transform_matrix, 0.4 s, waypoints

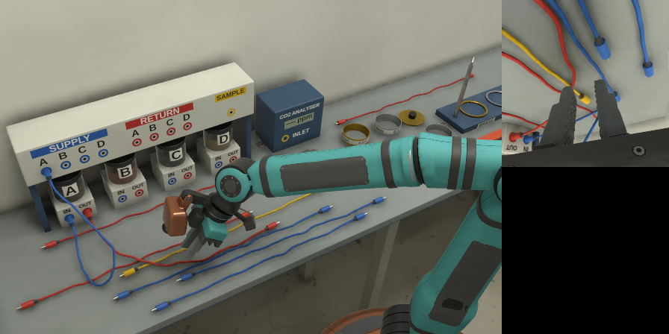R 340 465 75, 7 54 -84, -99 11 -1, 20. Camera -466 633 1056, 69 -27 -67, -36 -93 1
matrix: -0.085 -0.994 0.066 0.340 -0.832 0.107 0.544 0.465 -0.548 -0.009 -0.836 0.075; gripper: 0.020

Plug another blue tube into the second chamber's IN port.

matrix: 0.060 -0.998 -0.033 0.317 -0.860 -0.068 0.505 0.440 -0.506 -0.002 -0.862 0.076
